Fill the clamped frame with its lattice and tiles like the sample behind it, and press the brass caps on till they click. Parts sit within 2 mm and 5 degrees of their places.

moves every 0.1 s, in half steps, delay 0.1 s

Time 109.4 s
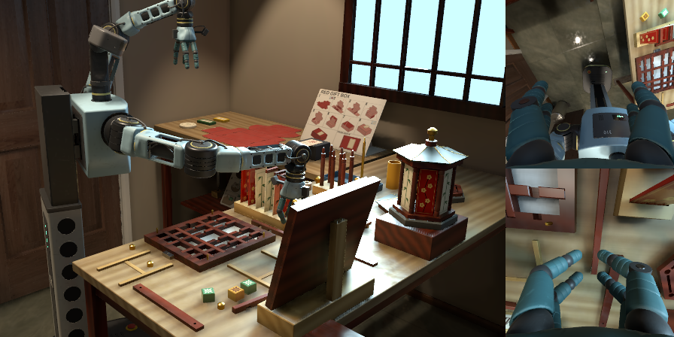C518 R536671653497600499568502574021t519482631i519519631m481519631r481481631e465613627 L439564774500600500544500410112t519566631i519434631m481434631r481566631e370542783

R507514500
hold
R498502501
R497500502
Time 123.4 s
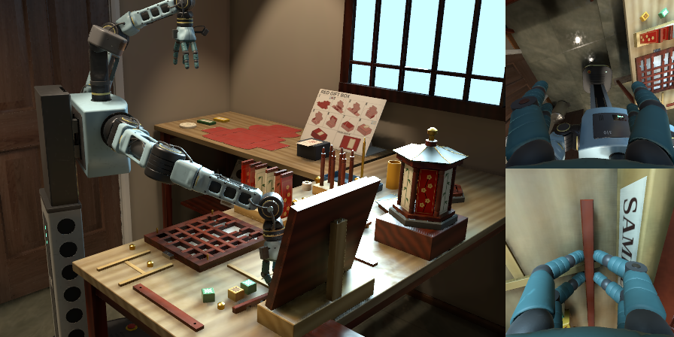C518 R523685574515597481559476423009t518486629i519511629m481512629r481487630e443609602 L439564774500600500544500410112t519566631i519434631m481434631r481566631e370542783

R492446513500492500500t500510496
R479440540502482503500t500511496i500483492m500482492
R466444575506468506500t500511495m500482491r500520490
R451460608508454509500
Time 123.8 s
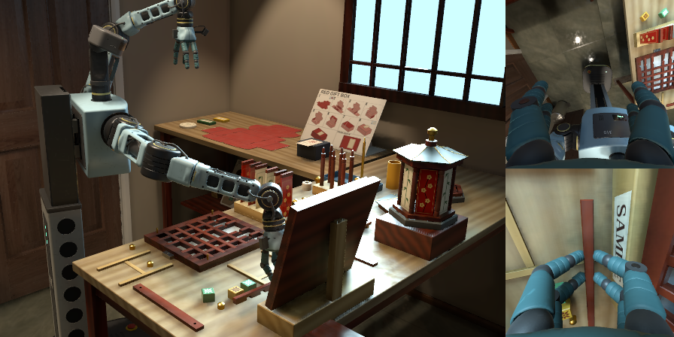C518 R522678577515597482562476426009t518486629i519511629m481512629r481487630e440607600 L439564774500600500544500410112t519566631i519434631m481434631r481566631e370542783

R442476631510444512500
R436490647510434515500e463492484
R433496654509426518500e476502489
R433500656509420521500e491504497
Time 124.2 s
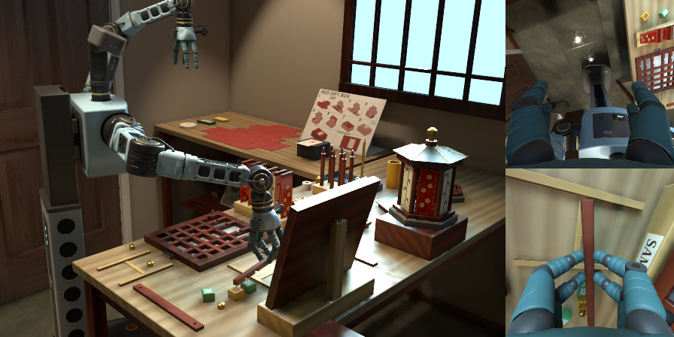C518 R514672597514599491583483447009t518487629i519511629m481512629r481487630e431603596 L439564774500600500545500410112t519566631i519434631m481434631r481566631e371542783

R433498656505418523500
R432500659504418524500
R432500659501418523500
R432500659499418524500
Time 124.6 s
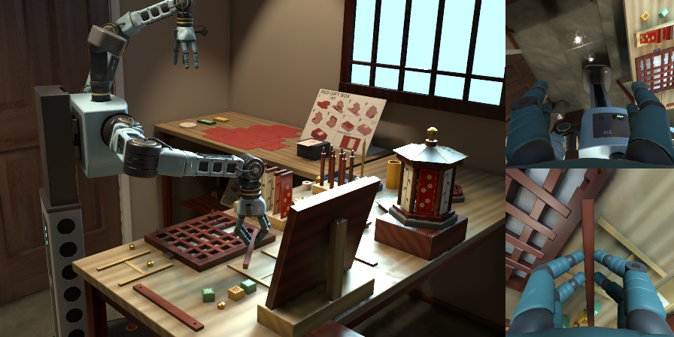C518 R502672624505600498600495492009t518487629i519511629m481512629r481487630e431604596 L439564774500600500544500410112t519566631i519434631m481434631r481566631e371542783

R432500659498420523500
R434500658494426520500
R433500654495432518500
R441502639494442513500
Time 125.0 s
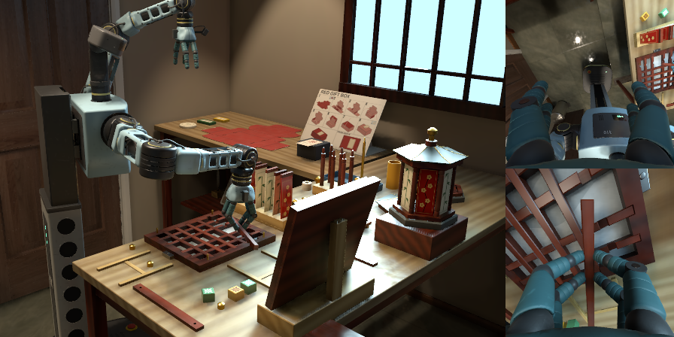C518 R491673651493600495592508538009t518487629i519511629m481512629r481487630e441607601 L439564774500600500544500410112t519566631i519434631m481434631r481566631e371542783

R446508619495454510500
R460518586495468508500
R474524555498480504500
R487524528499490503500
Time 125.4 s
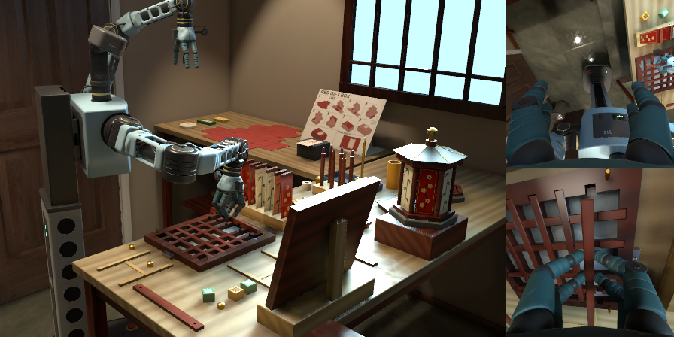C518 R482674673489599488576516563009t518487629i519511629m481512629r481487630e454612611 L439564774500600500544500410112t519566631i519434631m481434631r481566631e371542783

R492518510e509500511
hold
hold
hold
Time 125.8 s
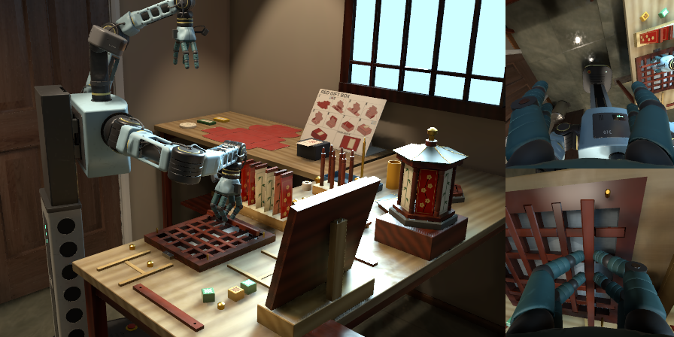C518 R481678676488598487573517566009t518487629i519511629m481512629r481487630e456613614 L439564774500600500544500410112t519566631i519434631m481434631r481566631e371542783

hold
R498506501494500502500
R499512503488500503500
R499512503488500503500
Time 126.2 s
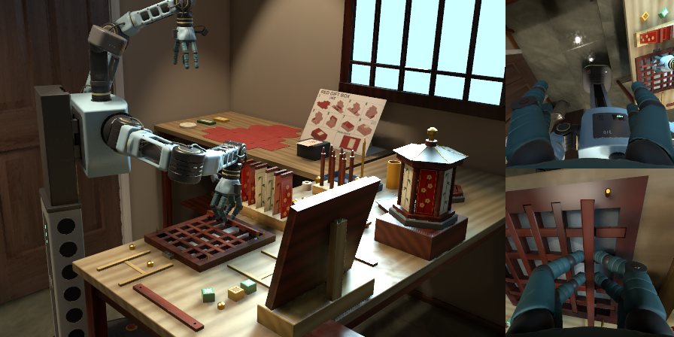C518 R481678676488598486573519566009t518487629i519511629m481512629r481487630e456613614 L439564774500600500544500410112t519566631i519434631m481434631r481566631e371542783

R497508502
R493506504498500501500
R490504507501500502500
R493504507505500504500
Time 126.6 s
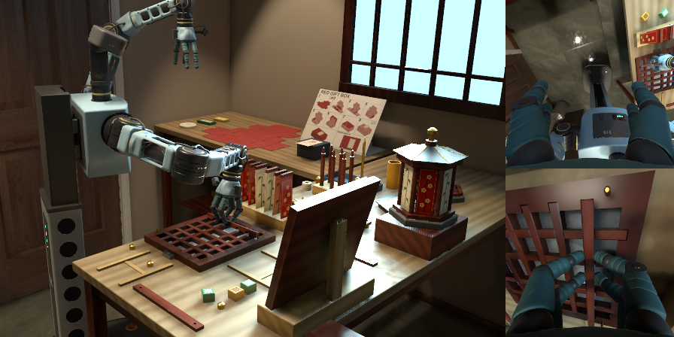C518 R481680676486597482572523565009t518487629i519511629m481512629r481487630e458615617 L439564774500600500544500410112t519566631i519434631m481434631r481566631e371542783

R497504502506502506500
R498504504
R498502504
R501502504503498498500
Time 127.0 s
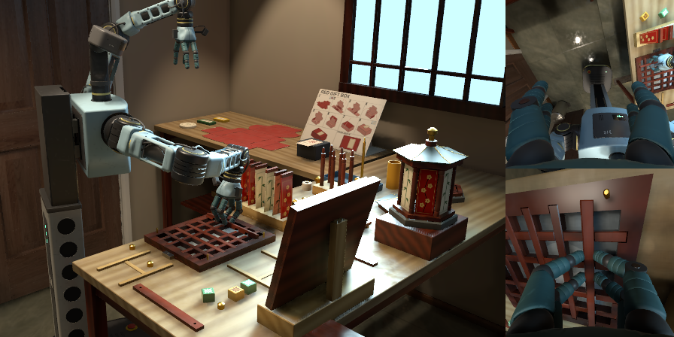C518 R480681677483597484572523565009t518487629i519511629m481512629r481487630e458615617 L439564774500600500544500410112t519566631i519434631m481434631r481566631e370542783

R502502506507496493500
R499502503517498482500
R496502498525500472500
R492504495530500469500
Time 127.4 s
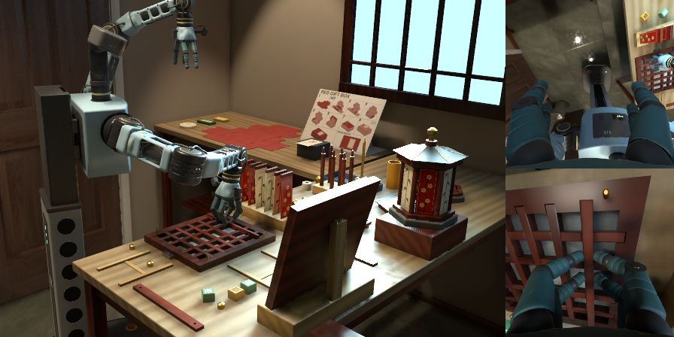C518 R481681677489599489573515567009t518486629i519511629m481512629r481487630e457614615 L439564774500600500544500410112t519566631i519434631m481434631r481566631e371542783

R491506494530500469500
R492508495523498477500
R495510496513500487500t500509497i500488495m500487495r500516493
R496508498506500494500t500503499i500496498m500495498r500506498
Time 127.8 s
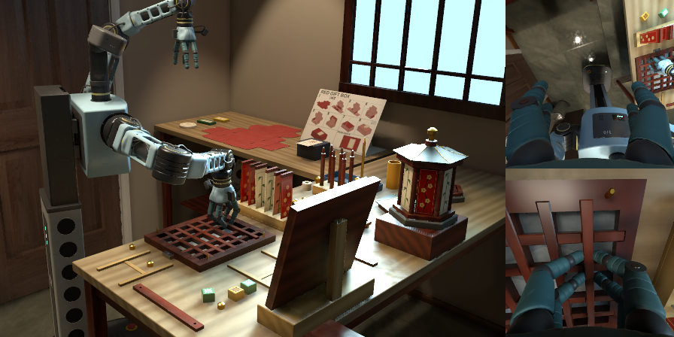C518 R480683676506600505573492568009t518486629i519511629m481512629r481487630e448611606 L439564774500600500545500410112t519566631i519434631m481434631r481566631e371542783

Rt500499500i500501500m500501500r500499500
Rt500497500i500503500m500503500r500497500
Rt500496500i500503500m500503500r500496500
hold
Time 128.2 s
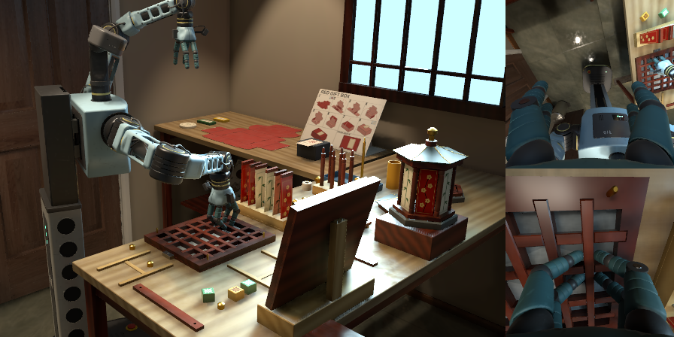C518 R480684676507600507573490568014t518484629i519514629m481514630r481484630e446610604 L439564774500600500545500410112t519566631i519434631m481434631r481566631e371542783

R497500502i500504500m500504500r500497500
Rt500498501i500505501m500505501r500497501
Rt500498501i500505501m500505501r500497501
Rt500498501i500504501
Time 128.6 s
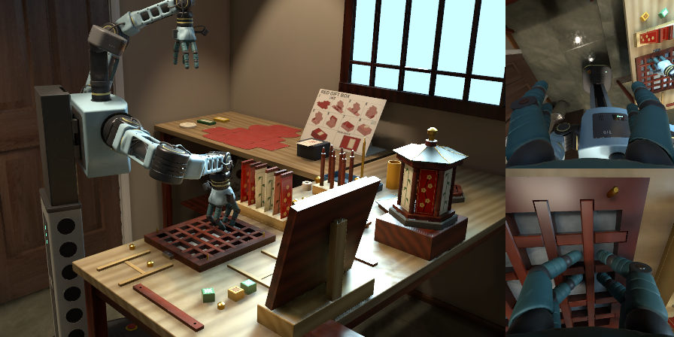C518 R480684676507600507573490568021t518481630i519518630m481519630r481481630e446610604 L439564774500600500544500410112t519566631i519434631m481434631r481566631e371542783

Rr500498500
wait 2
R497490499
R497480499
R497460499t500503500i500494499m500494499r500506499
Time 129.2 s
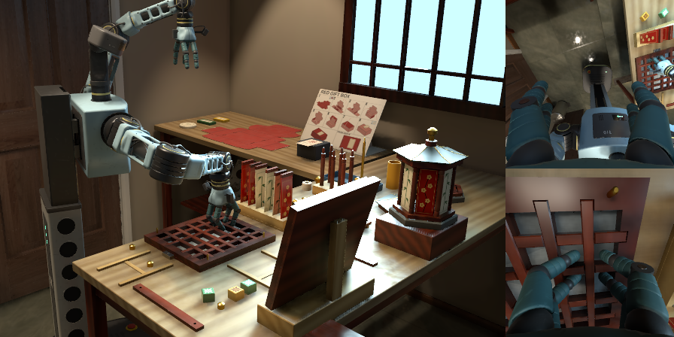C518 R480684676507600507573490568025t518479631i519521631m481521631r481479631e446610604 L439564774500600500544500410112t519566631i519434631m481434631r481566631e371542783

R497442492500498500500t500509498i500486496m500486496r500515496
R498428463498496501500t500501501i500499501m500499501r500501501
R495424427498494501500t500498501
R493440387497492502500i500506502m500506502r500494502
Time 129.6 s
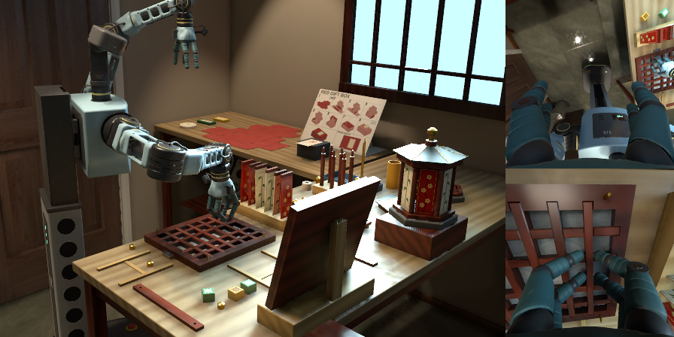C518 R480675674507600507572490568012t518485630i519513629m481513629r481487629e443608602 L439564774500600500544500410112t519566631i519434631m481434631r481566631e371542783

R491460358497490502500e382466451
R490480342497490502500
R490492335498488504500
R490498332495488503500
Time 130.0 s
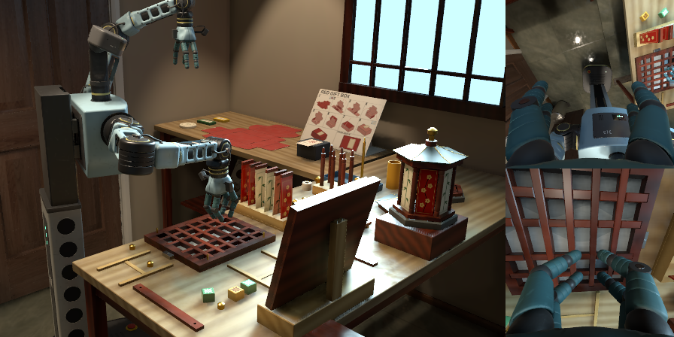C518 R479667652506600506569492572021t518481631i519519631m481519631r481482631e424601593 L439564774500600500544500410112t519566631i519434631m481434631r481566631e371542783

R491500329495488503500
R490500327495488503500e425484499
R489500326493486504500e441492501
R489498326492486503500
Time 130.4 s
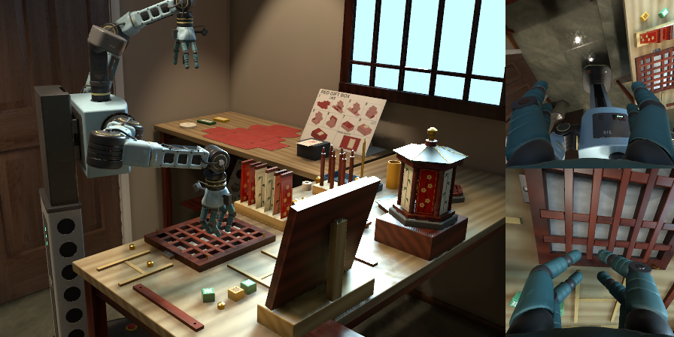C518 R478667623503600505563494577022t518481631i519519631m481519631r481481631e406597591 L439564774500600500545500410112t519566631i519434631m481434631r481566631e371542783

R490498327492488503500
R489498330494488502500
R490500335494490502500
R489502347494490502500
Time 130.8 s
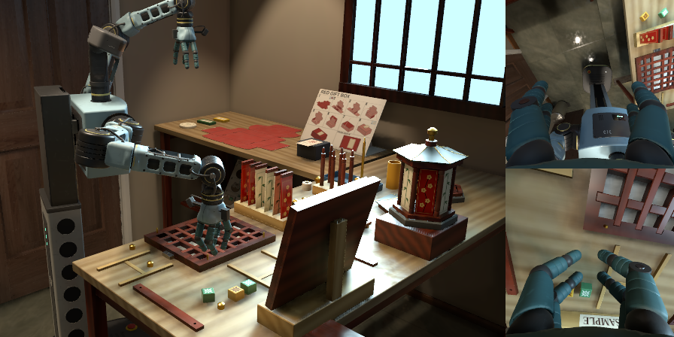C518 R476667593501600503557497582022t518481631i519519631m481519631r481481631e401596592 L439564774500600500544500410112t519566631i519434631m481434631r481566631e371542783

R490506368
R492514400496494501500
R494522432496496501500
R496522464
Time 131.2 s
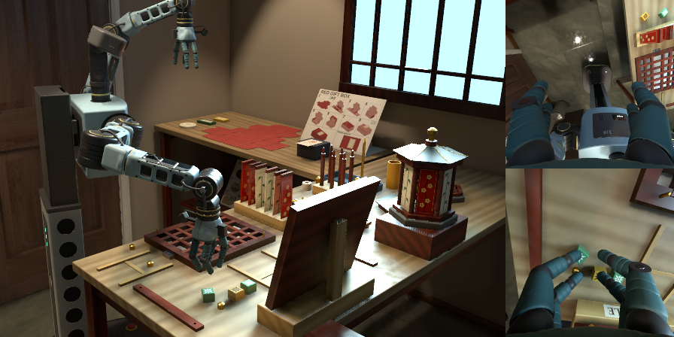C518 R475668570500600502553498585022t518481631i519519631m481519631r481481631e403597591 L439564774500600500544500410112t519566631i519434631m481434631r481566631e371542783

R496516486
R498508497
hold
hold
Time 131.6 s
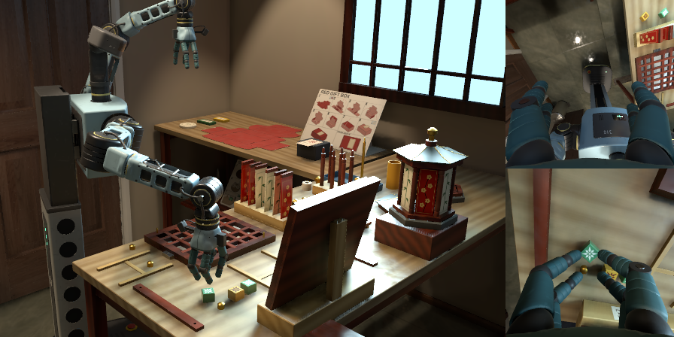C518 R475671565500600501552499585022t518481631i519519631m481519631r481481631e405598591 L439564774500600500544500410112t519566631i519434631m481434631r481566631e371542783

hold
R496512501500502500500
R496526501e502512499
R497544502499504498500
R497552502
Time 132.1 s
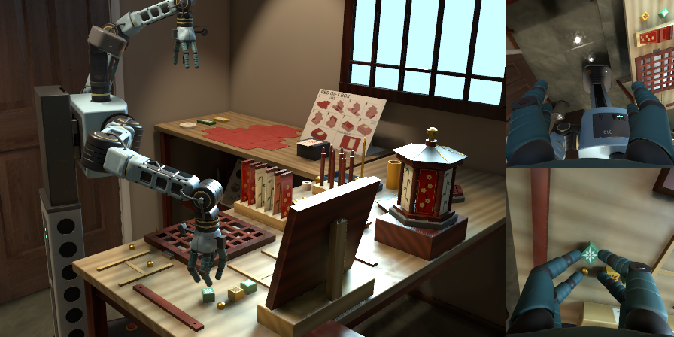C518 R475673565500600500553500585022t518481631i519519631m481519631r481481631e405599591 L439564774500600500544500410112t519566631i519434631m481434631r481566631e371542783

R498546501
R497532499t500501500r500501500
R497518499t500504499i500494498m500494498r500506498
R496508501t500503500i500497500m500497500r500503500
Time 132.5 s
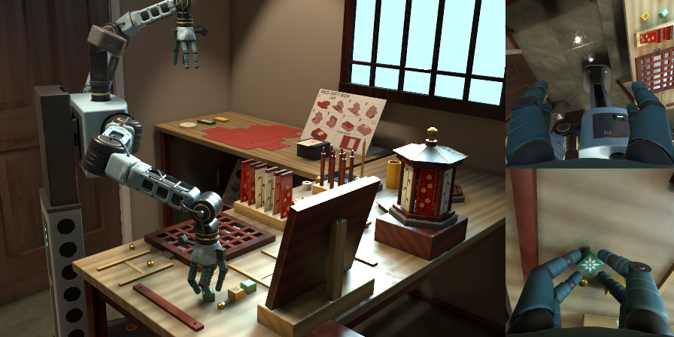C518 R475681565501600500554500584021t518481631i519519631m481519631r481481631e407601591 L439564774500600500544500410112t519566631i519434631m481434631r481566631e371542783

R497502502500500500500t500503499i500495499m500495499r500504499
R498500501t500499501i500501501m500502501r500499501
Rt500503499i500496499m500496499r500504499
Rt500506498i500492497m500492497r500509497
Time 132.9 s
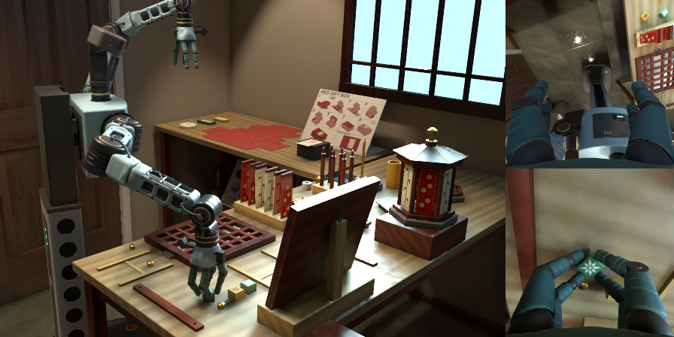C518 R475683565500600500554500584014t518484631i519515630m481515630r481485630e407601591 L439564774500600500544500410112t519566631i519434631m481434631r481566631e371542783

Rt500505500i500496500m500496500r500504500
Rt500499501i500501501m500502501r500499501
Rt500501499i500496499m500497499r500503499
Rt500505497i500491496m500491496r500509496
